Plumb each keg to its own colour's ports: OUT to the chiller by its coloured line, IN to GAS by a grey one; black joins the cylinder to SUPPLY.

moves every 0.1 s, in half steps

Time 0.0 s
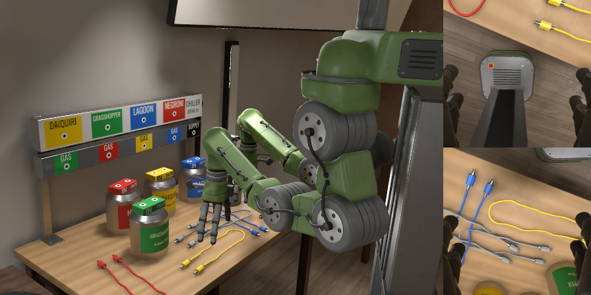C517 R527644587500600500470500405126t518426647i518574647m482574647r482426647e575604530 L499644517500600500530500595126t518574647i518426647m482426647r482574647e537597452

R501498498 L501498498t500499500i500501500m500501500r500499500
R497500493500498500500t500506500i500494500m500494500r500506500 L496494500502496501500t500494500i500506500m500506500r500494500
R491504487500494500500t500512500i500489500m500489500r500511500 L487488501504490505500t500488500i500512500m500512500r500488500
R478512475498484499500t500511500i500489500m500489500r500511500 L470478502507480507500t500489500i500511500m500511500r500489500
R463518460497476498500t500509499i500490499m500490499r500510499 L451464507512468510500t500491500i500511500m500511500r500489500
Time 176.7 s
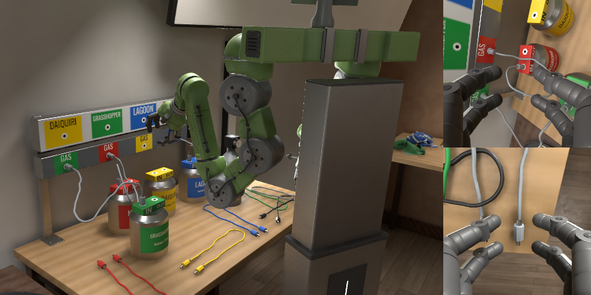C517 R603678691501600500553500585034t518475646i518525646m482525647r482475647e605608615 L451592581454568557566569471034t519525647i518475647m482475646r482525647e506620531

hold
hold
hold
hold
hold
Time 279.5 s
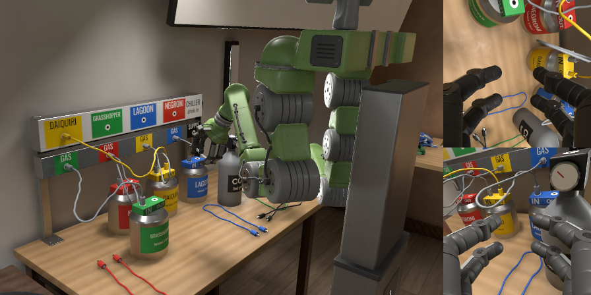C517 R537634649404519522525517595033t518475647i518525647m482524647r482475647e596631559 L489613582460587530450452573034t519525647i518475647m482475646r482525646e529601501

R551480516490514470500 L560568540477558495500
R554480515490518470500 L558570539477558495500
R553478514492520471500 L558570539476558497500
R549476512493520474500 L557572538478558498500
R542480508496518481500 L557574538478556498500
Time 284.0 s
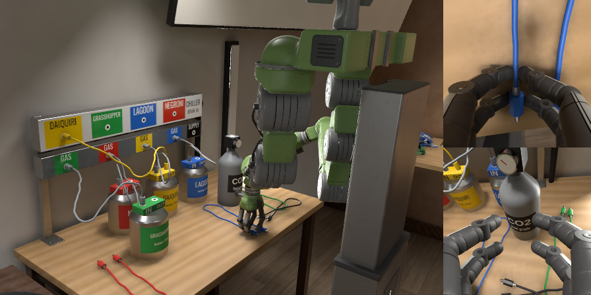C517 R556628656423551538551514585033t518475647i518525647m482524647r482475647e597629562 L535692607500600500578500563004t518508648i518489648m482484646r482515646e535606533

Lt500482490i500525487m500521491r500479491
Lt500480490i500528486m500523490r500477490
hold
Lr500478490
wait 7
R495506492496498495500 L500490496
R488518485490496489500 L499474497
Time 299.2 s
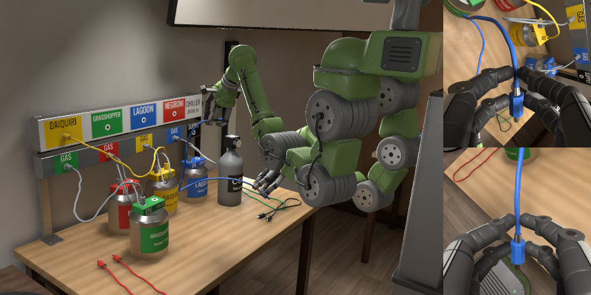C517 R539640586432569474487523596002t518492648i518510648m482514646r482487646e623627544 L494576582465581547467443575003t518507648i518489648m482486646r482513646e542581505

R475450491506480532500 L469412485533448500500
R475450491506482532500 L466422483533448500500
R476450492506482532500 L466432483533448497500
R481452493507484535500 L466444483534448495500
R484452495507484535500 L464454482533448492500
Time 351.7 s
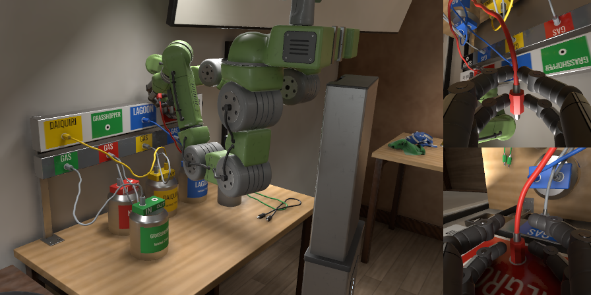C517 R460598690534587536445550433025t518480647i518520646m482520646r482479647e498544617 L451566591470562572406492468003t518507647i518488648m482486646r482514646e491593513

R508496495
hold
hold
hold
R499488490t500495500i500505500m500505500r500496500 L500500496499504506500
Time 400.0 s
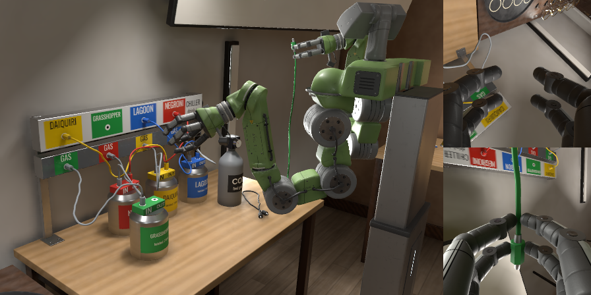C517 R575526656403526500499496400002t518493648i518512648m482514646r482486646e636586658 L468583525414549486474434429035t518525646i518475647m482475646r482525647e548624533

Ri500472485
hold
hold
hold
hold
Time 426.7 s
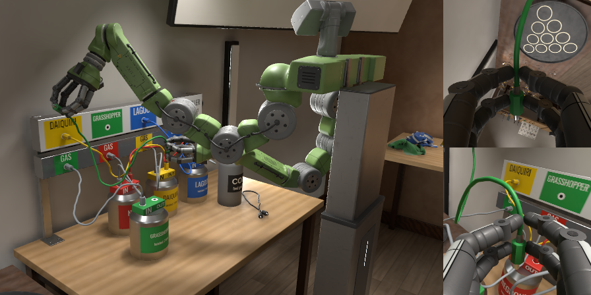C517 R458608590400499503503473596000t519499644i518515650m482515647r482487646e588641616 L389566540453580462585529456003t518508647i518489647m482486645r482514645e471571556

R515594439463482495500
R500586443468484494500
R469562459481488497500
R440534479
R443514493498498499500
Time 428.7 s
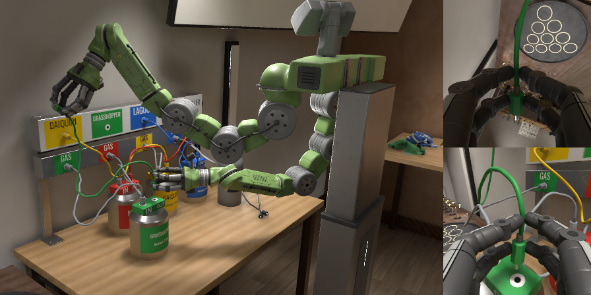C517 R448631575401502489489500599000t519500644i518516651m482515647r482487646e581643612 L389566540453580462585529456003t518508647i518489647m482486645r482514645e471571556

R505506496510500506500t499516492i500462477m500470484r500527486
R509514494519502512500t499526483i500449461m500456470r500541472
R509516494514500509500t499531476i500443449m500449459r500547462
R505514496t499531475i500443448m500449458r500547461
R503514499
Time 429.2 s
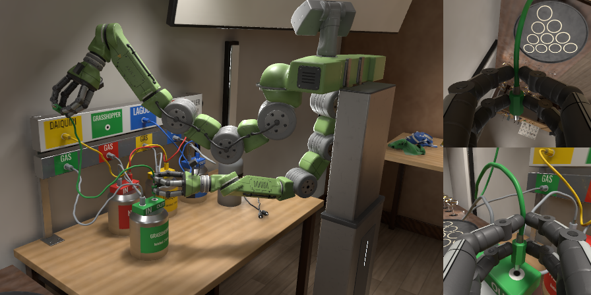C517 R449635574401497489489490599000t519501643i518516650m482515647r482489645e582645612 L389566540453580462585529456003t518508647i518489647m482486645r482514645e471571556

R503514502
R503512502
R503510499
R503510499
R503512499r500546462
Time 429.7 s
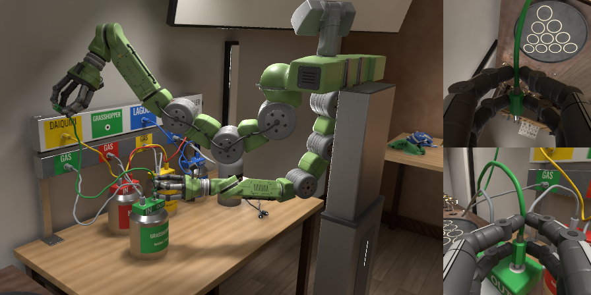C517 R449638574401497489489490599000t519501643i518516650m482515647r482489645e582646613 L389566540453580462585529456003t518508647i518489647m482486645r482514645e471571556

hold
hold
hold
R503512502
R503522502
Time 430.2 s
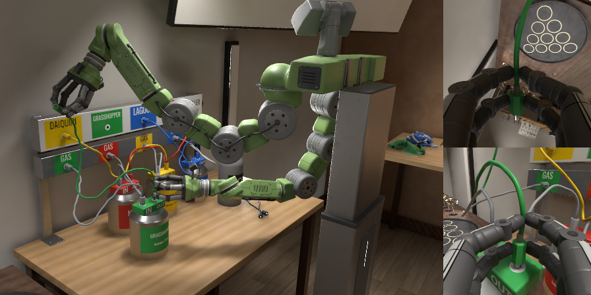C517 R449638574401496489489490599000t519501643i518516650m482515647r482489645e582646613 L389566540453580462585529456003t518508647i518489647m482486645r482514645e471571556

R503530502
R503530502
R503536502
R503540502
R503544502
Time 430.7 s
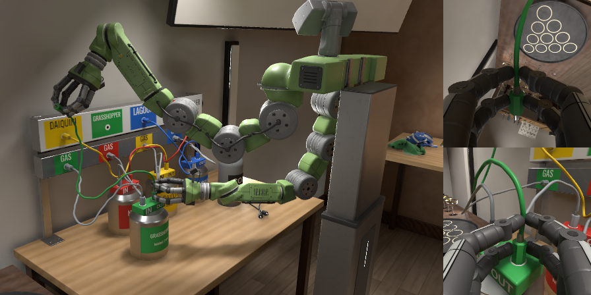C517 R449640574401495489489490599000t519501643i518516650m482515647r482489645e582647612 L389566540453580462585529456003t518508647i518489647m482486645r482514645e471571556

R502542501
R502546501
R502550501
hold
R501550503
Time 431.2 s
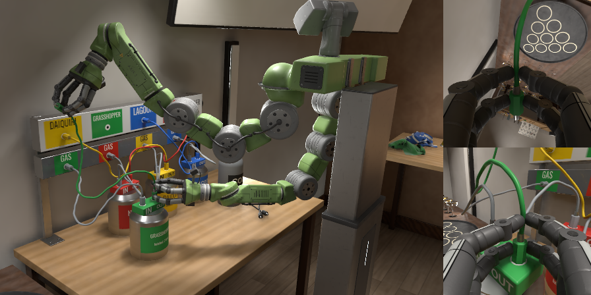C517 R449641574401493489489490599000t519501643i518516650m482516647r482489645e581647612 L390565540453580462585529456003t518508647i518489647m482486645r482514645e471571556

hold
hold
R501530503
R499512502t499528479i500445453m500451463r500543467
R499510502t499518487i500454467m500460475r500534478
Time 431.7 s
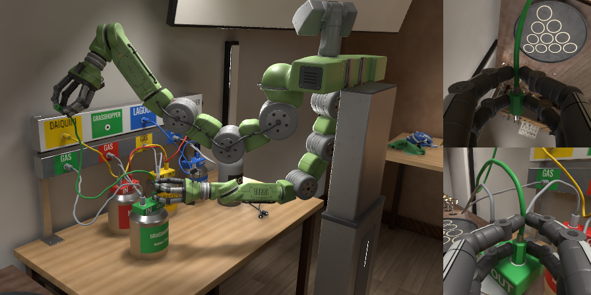C517 R449640574401495489489490599000t519501643i518516650m482515647r482489645e582647612 L389566540453580462585529456003t518508647i518489647m482486645r482514645e471571556

Rt500497499i500480488m500483493r500511495
R502510501t500481503i500502495m500503499r500493501
Rt500478505i500506497m500505500r500491502
Rt499479504i500509498m500505500r500490502
Rt499493501m500504500r500494501
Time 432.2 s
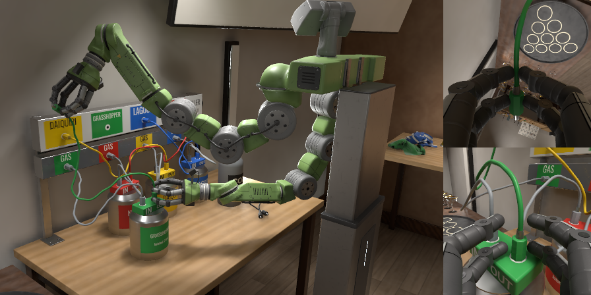C517 R449642574401497489489490599027t518477647i518520646m482520646r482479647e582647613 L388566540454580462585529456003t518508647i518489647m482486645r482514645e471571556

R504498500t500501500i500502500m500501500r500499500
Rt500503500
Ri500499501
hold
hold
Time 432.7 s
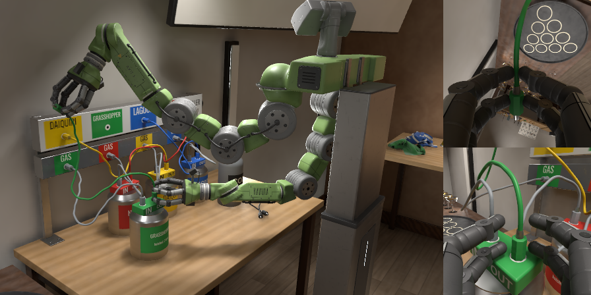C517 R449642574401497489489490599025t518479647i518521647m482521646r482479647e582647613 L389566540453580462585529456003t518508647i518489647m482486645r482514645e471571556

hold
hold
hold
hold
hold
R515498502t500499500i500501500m500501500r500499500 L505502503497504498500
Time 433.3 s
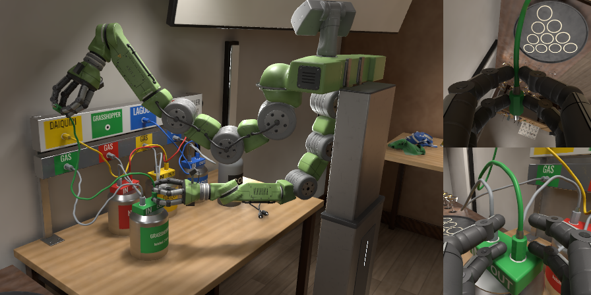C517 R449642574401497489489490599025t518479647i518521647m482521646r482479647e582647613 L389566540453580462585529456003t518508647i518489647m482486645r482514645e471571556

R531494503t500496500i500504500m500504500r500496500 L505506510493510493500
R553478505t500496500 L511510521484518488500
R575462509m500503500 L514514530476526482500
R596462508 L517522541470532476500
R606462512499502502500 L520522548468536473500
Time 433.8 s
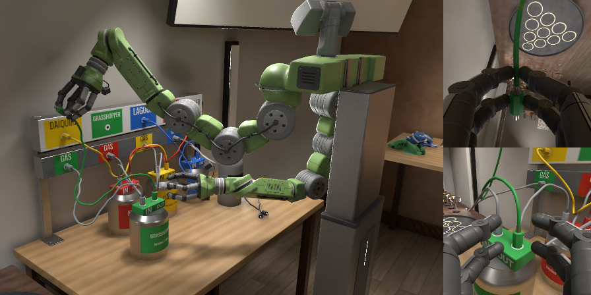C517 R465636575401498488489490599033t518475647i518525647m482524646r482475647e595648618 L390570546457579457578509438003t518508647i518489647m482486645r482514645e474572561

R590454533495510504500 L523524554467540470500
R566440556490516505500 L526524561467540470500
R536426570484522507500 L530526569469540471500
R513418581479526508500 L536526574470542472500
R504416588478528509500 L542526583470544472500
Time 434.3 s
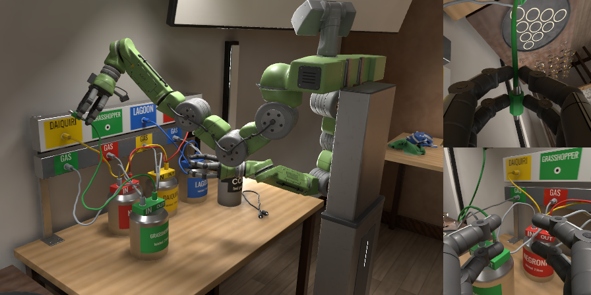C517 R479620591400494504504501600033t518475647i518525647m482525646r482475647e606648624 L397577563460576449546469417003t518508647i518489647m482486645r482514645e481573571

R504418592478528509500 L548524594472544473500
R507426594479528508500 L549522599474544474500
R511436599481528507500 L547520602474542474500
R516450607485530505500 L546520604475542475500e526500549
R520466612491530504500 L544518603477542476500e521506553
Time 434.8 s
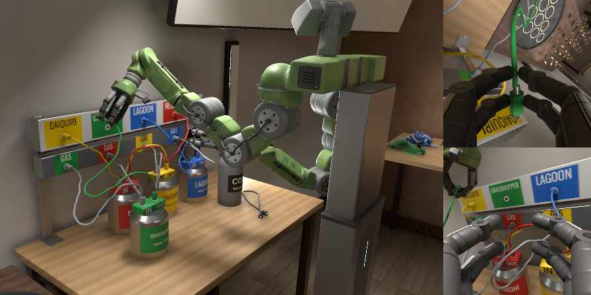C517 R481602618405491530527520594033t518475647i518525647m482525646r482475647e603646622 L409583589457573447500442419003t518508647i518489647m482486645r482514645e491574583

R525484615494530501500 L542518602477540476500e522504552
R528494614501532498500e508496503 L542520602476540478500e522498552
R532484607515530502500e511504502 L541526601476540478500e522504552
R536470593529526506500e513508501 L534534590477538481500e518510547
R531450555539518510500e513504501 L503544544486524489500
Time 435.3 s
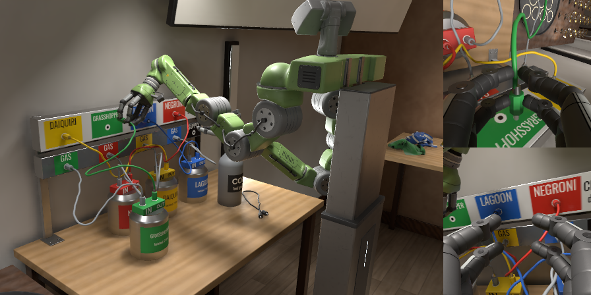C517 R487598645414487550548516586033t518475647i518525647m482525646r482475647e607646623 L418589614453571448463430438003t518508647i518489647m482486645r482514645e497575596

R523438517542508512500 L472550496496510495500
R511450490534502510500 L465542473
R504468486523500505500 L476526478
R502486489512500503500 L490510486
hold
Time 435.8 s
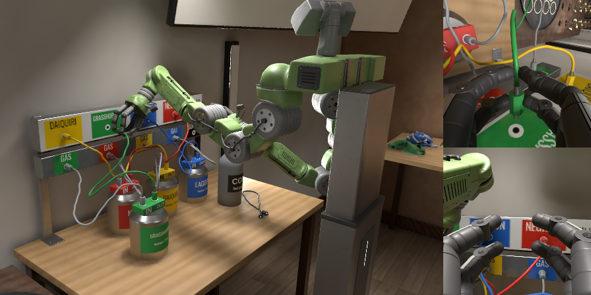C517 R491585648419466548552495585033t518475647i518525647m482525646r482475647e608647623 L412599614452571449456430444003t518508647i518489647m482486645r482514645e494582595

hold
R504498500
L503498499
hold
hold
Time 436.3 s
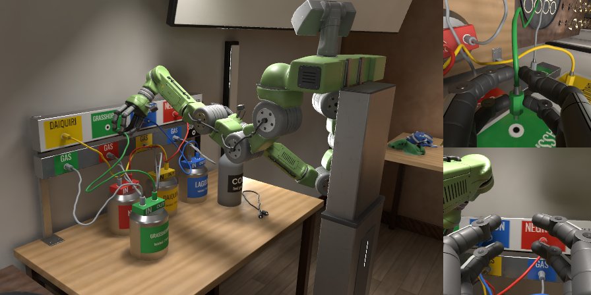C517 R492585648419466548552495585033t518475647i518525647m482525646r482475647e608647623 L412599615451571449456430444003t518508647i518489647m482486645r482514645e494582595

hold
hold
hold
hold
L495498504497502498500
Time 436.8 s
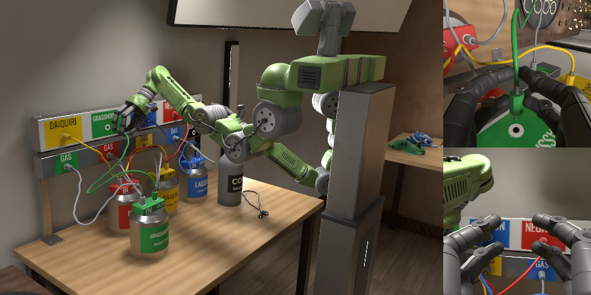C517 R492585648419466548552495585033t518475647i518525647m482525646r482475647e608647623 L412599615452571449456429444003t518508647i518489647m482486645r482514645e494582595

L489496507495504497500t500472483i500539475m500532482r500468482
L486496510497502498500t500461471i500551456m500546465r500455465
L489498510t500461470i500552455m500546464r500454464
L490498508t500461470i500552454m500546464r500454464
L491498506
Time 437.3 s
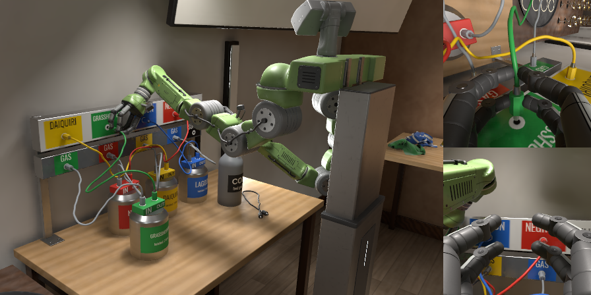C517 R491585648419466548552495585033t518475647i518525647m482525646r482475647e608647623 L408599617452570447454429447002t518507647i518489647m482487645r482513645e491579598

L493498507
L493498507
L493498507
L494498506
hold
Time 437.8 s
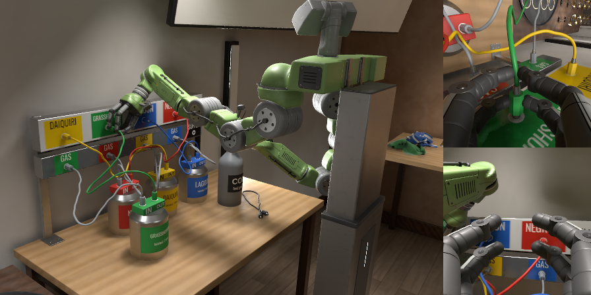C517 R492585648419466548552495585033t518475647i518525647m482525646r482475647e608647623 L406599619452570447454429446002t518507647i518489647m482487645r482513645e489576600

hold
hold
hold
L499498502
L494498506
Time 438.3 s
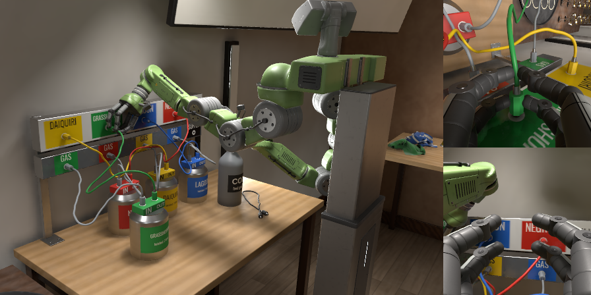C517 R492585648419466548552495585033t518475647i518525647m482525646r482475647e608647623 L406599619452570448454429446002t518507647i518489647m482487645r482513645e489576600

L491498511
L490498512
L490498512
L490498512
L488498511
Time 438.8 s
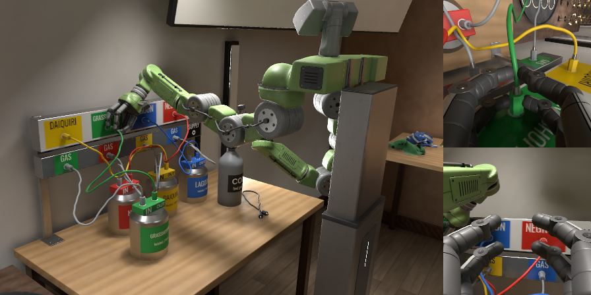C517 R492585647419466548552495585033t518475647i518525647m482525646r482475647e608647623 L405599621453570447454429446002t518507647i518489647m482487645r482513645e487574601

L491498511
L491498511
L488498511
hold
hold
hold
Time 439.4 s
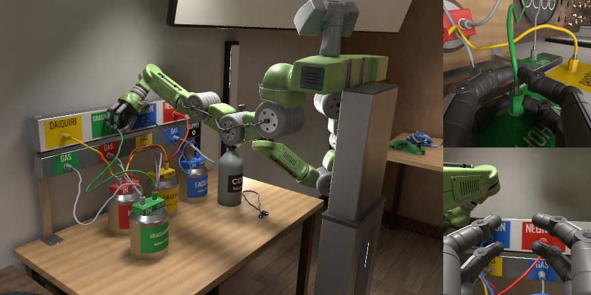C517 R493585647419465548552495585033t518475647i518525647m482525646r482475647e608647623 L405599621453571447454429446002t518507647i518489647m482486645r482513645e487573602

L497502505500502500500t500465476i500548463m500541472r500459472
L497498505t500470481i500542471m500535479r500465479
Lt500473484i500539476m500531483r500469483
L499498506t500475486i500536479m500528485r500472485
Lt500477487i500533481m500526487r500474487
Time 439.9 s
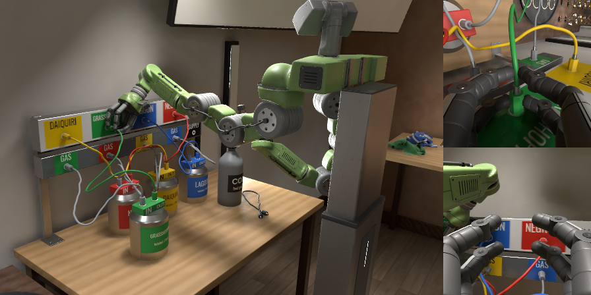C517 R492585648419466548552495585033t518475647i518525647m482525646r482475647e608647623 L405598621453571447454429446002t518507647i518489647m482486645r482513645e487573602

Lt500478488i500532482m500524488r500476488
Lt500479489i500530484m500523489r500477489
Li500529485m500521490r500479490
L502498501t500480490
L506498499t500482490i500527486m500520491r500480491
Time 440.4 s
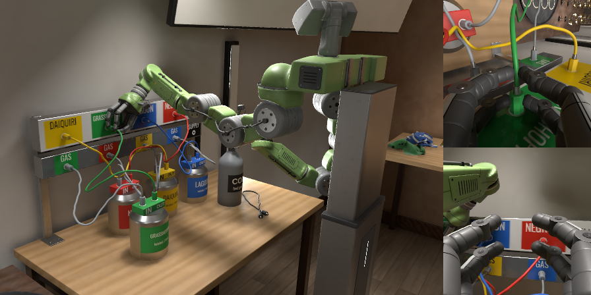C517 R492585648419466548552495585033t518475647i518525647m482525646r482475647e608647623 L405598621453571447454429446003t518508647i518489647m482486645r482514645e487574601

Lt500492494i500515492m500511495r500489495
Lt500506499i500499498m500499500r500500499
Lt500512500i500490500m500494501r500506501
Lt500512500i500488500m500493501r500506501
Lm500494501r500506501
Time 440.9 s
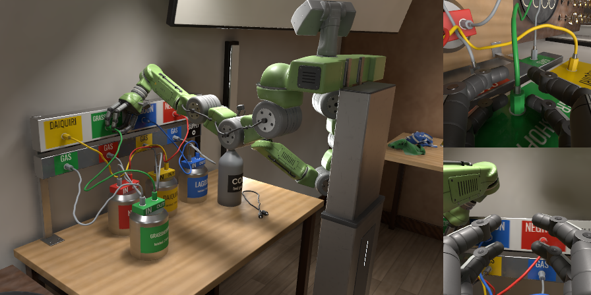C517 R491585648419466548552495585033t518475647i518525647m482525646r482475647e608647623 L405598621452571448454429447023t518520647i518481646m482481646r482520646e488574601

Lt500502500i500496501m500497501r500502501
Li500499500
Lm500501500r500499500
Li500501500
hold
hold
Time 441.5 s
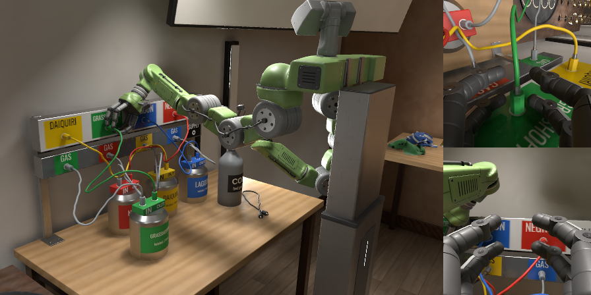C517 R492585648419466548552495585033t518475647i518525647m482525646r482475647e608647623 L405598621452571448454429447026t518521647i518479647m482479647r482521647e488575601

hold
hold
L502498497
L503500495
hold
hold
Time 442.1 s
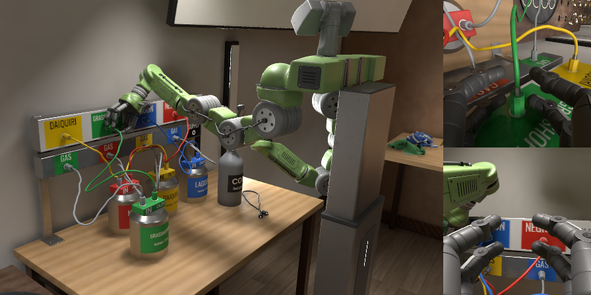C517 R492585648419466548552495585033t518475647i518525647m482525646r482475647e608647623 L405599620452571448454429447025t518521647i518480647m482480647r482521647e488575601

hold
R502496504504504498500 L508490503t500504500i500496500m500496500r500504500
R504494512509508494500 L516480508m500495500
R507492526515518488500 L534466514i500496500r500504500
R509490539520526479500 L550458515500502500500
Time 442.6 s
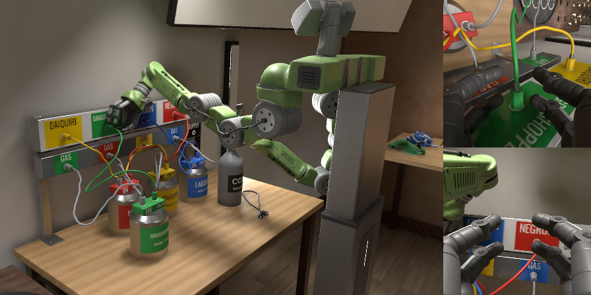C517 R492585651421467551558487581033t518475647i518525647m482525646r482475647e607646623 L408595622452571448454429447033t518524647i518476647m482475647r482524647e490573602

R509486546525532471500e487496499 L558460506499508497500e532502499
R511486547530536464500 L554470496497518493500
R507490545530536460500 L536488492496530488500
R503492540528532459500 L517502492493542484500
R498496534528528456500 L505504489491548485500
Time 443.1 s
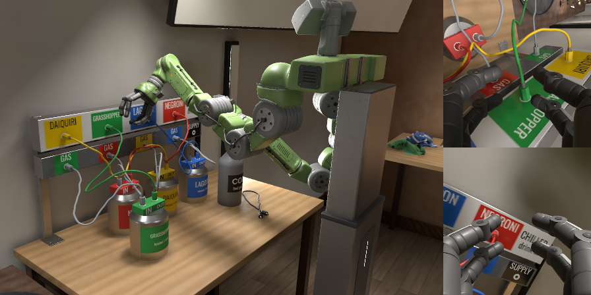C517 R494582664429476566567448553033t518475647i518525647m482525646r482475647e600643623 L419589623447573457438432461034t518525647i518475647m482475647r482525647e498577597

R494498529527526453500e478494501 L503504488489548488500e517528468
R489500521526522450500 L506500487489548491500
R482504514525518449500 L511498486489548495500
R479506511526516448500 L513494482487550499500
R479504511526512448500 L516492479484550499500
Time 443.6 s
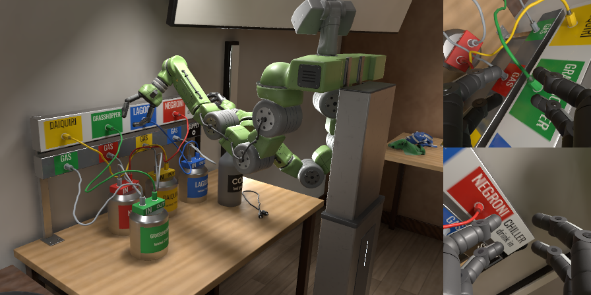C517 R490583670435489575542412523033t518475647i518525647m482525646r482475647e591639623 L420590620436573476424435501034t518525647i518475647m482475647r482525647e504586588

R482504510524510447500 L519488477483548501500
R485504512522510446500 L523486474481546504500e524540465
R489502514522508446500e468474501 L527482472481546507500e520550472
R492500516522506446500e475472503 L530480471480544509500e519552474
R498500518522506446500e479472503 L534476469478544512500e523544472
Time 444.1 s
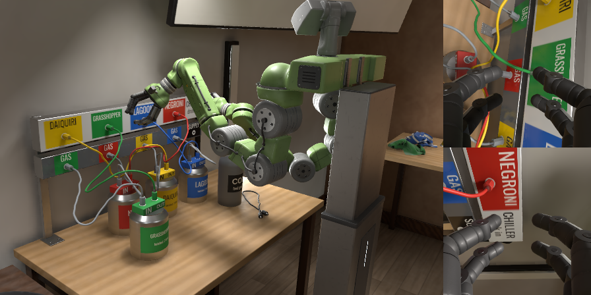C517 R485585674440503580495400500033t518475647i518525647m482525646r482475647e582632623 L426585614426567495437435543034t518525647i518475647m482475647r482525647e511598579

R500500519522504446500e487484501 L535476467476542516500e523544472
R501498517520502449500e489486503 L535474467477538514500e517540477
R503496514516502456500 L532478471480530513500
R501496510510502469500 L524482480486522510500
R501496506506500483500 L515490488491512506500
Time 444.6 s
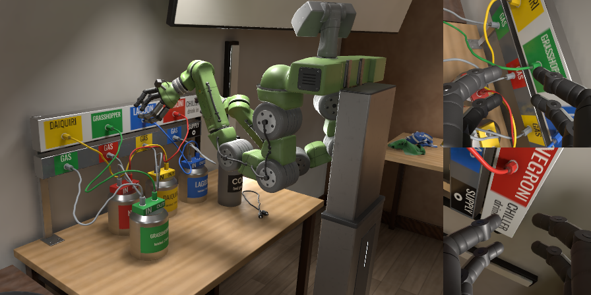C517 R485585678445513582456411485033t518475647i518525647m482525646r482475647e577627624 L433580608419558507463439570034t518525647i518475647m482475647r482525647e516607572

R503500502503500492500 L507494493
L504498498497502501500
hold
hold
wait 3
R502498497
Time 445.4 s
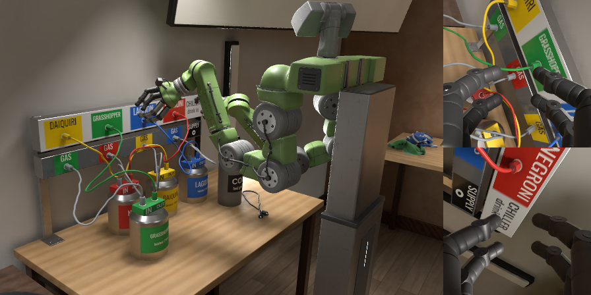C517 R485585679446515583451414484033t518475647i518525647m482525646r482475647e577627624 L434579606418557509467441573034t518525647i518475647m482475647r482525647e517607571

hold
hold
R503498499
hold
B497498500
B491492500
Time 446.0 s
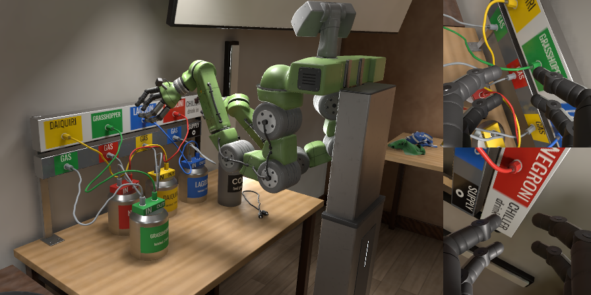C517 R485585679446515583451414484033t518475647i518525647m482525646r482475647e578627624 L434579606418557509467441573034t518525647i518475647m482475647r482525647e517607571

B481483500
B471474500
B462467500
B456462500
B453459499
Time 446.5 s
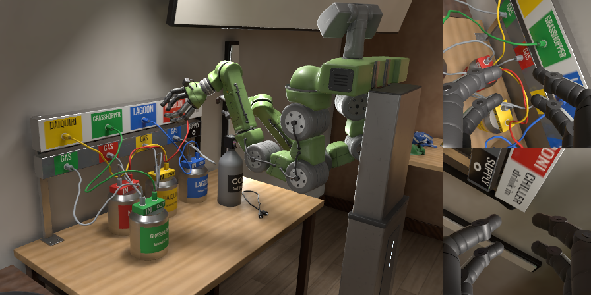C517 R508585680446515583452414484033t518475647i518525647m482525646r482475647e600627625 L456579608418557509467441573034t518525647i518475647m482475647r482525647e539607572

B453458499
B454459500
B458463500
B463468500
B471475500
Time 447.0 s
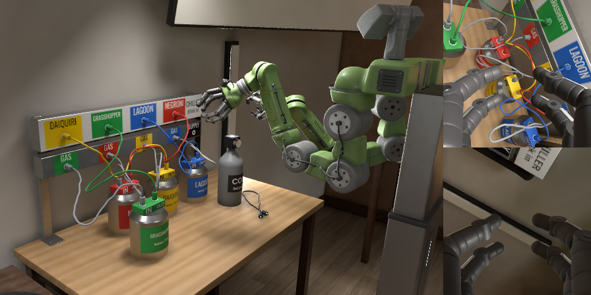C517 R542585682446515583452414484033t518475647i518525647m482525646r482475647e630627627 L490578610418557509467441574034t518525647i518475647m482475647r482525647e570607574

B480482500
B491491499
hold
hold
hold
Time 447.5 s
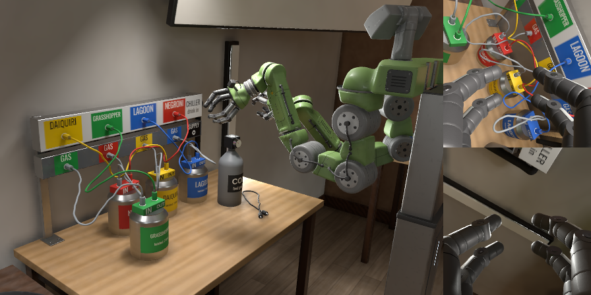C517 R545585682446515583451414484033t518475647i518525647m482525646r482475647e637627627 L494579610418557509467441574034t518525647i518475647m482475647r482525647e577607575

hold
hold
hold
hold
hold
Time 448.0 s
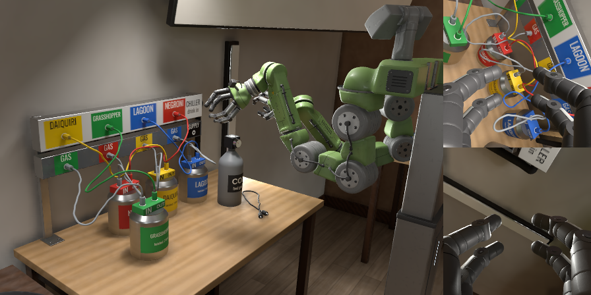C517 R547585682446515583452414484033t518475647i518525647m482525646r482475647e638627627 L495579610418557509467441574034t518525647i518475647m482475647r482525647e577607575

hold
R499504497501498494500
R503508495501496487500
R506514490503492473500
R506522487506486461500
